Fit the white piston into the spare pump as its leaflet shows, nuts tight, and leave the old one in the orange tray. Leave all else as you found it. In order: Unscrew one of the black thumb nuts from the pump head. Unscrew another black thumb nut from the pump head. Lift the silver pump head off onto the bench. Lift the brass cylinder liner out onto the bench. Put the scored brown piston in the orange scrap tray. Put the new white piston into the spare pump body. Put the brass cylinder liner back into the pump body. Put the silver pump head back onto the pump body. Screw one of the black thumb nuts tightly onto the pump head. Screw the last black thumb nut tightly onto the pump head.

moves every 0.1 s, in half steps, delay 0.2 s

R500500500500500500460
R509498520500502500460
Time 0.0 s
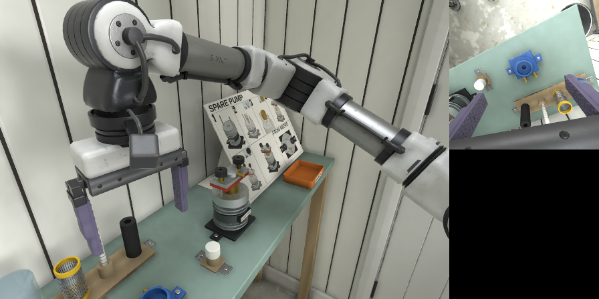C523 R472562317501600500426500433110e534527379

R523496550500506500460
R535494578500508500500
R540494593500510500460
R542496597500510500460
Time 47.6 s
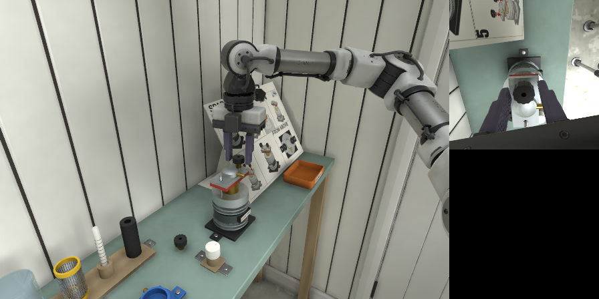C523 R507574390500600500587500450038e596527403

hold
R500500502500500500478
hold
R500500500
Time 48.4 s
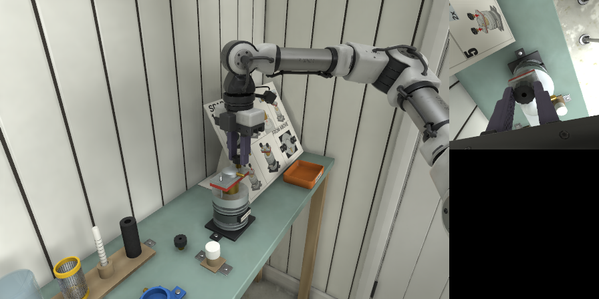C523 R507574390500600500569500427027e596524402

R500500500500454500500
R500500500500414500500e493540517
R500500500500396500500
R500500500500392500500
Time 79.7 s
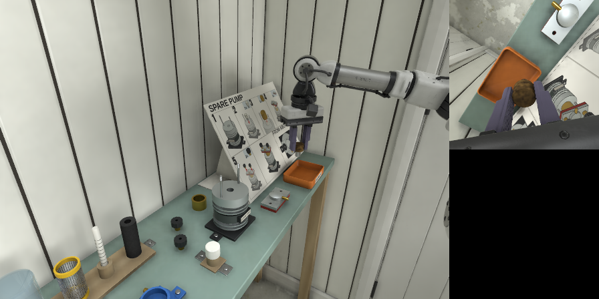C523 R556586433500600499403500477029e636541397

R512530512
hold
hold
hold
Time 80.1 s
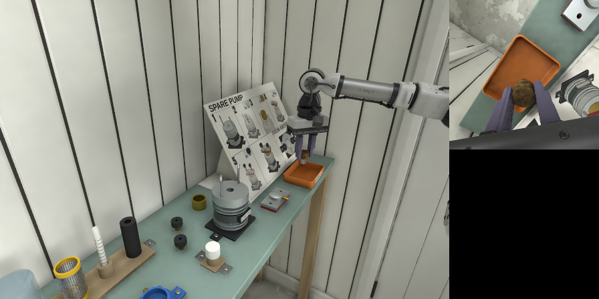C523 R561595438501600500403500477029e640546396

R504522503
R507542505
R505546505
R502538500
R500528500
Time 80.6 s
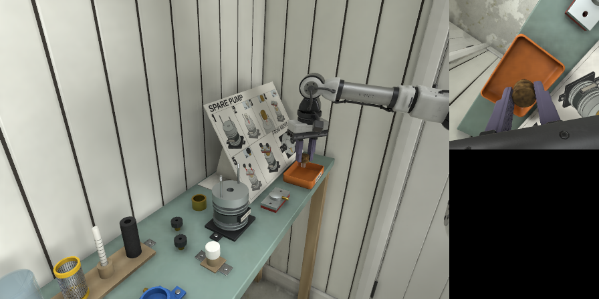C523 R562599438501600500403500477029e641549396

R500518500
R500512500
R500510500500500502511
hold
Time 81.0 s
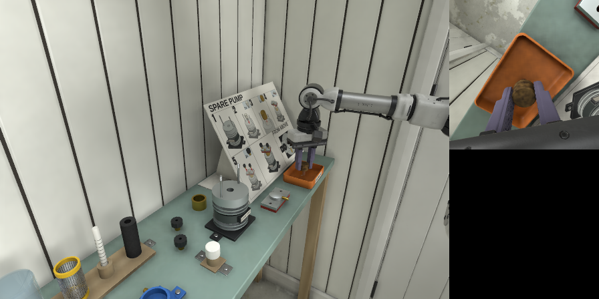C523 R562606438501600500403501477029e642552396

R500502500500500500500
hold
hold
hold
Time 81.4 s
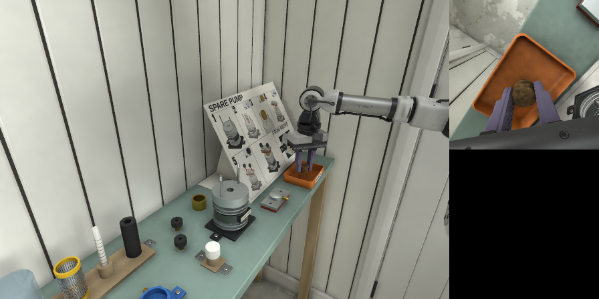C523 R562607438500600500403500477029e642553396

hold
hold
R497464495500500500506
R490430488
R480412473
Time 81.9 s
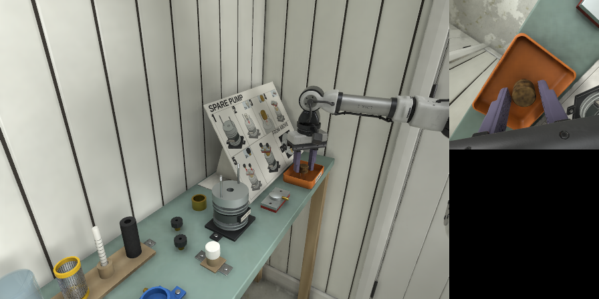C523 R562607438500600500403500477045e642553396

R470414459
R460420447
R451428438
R446440431
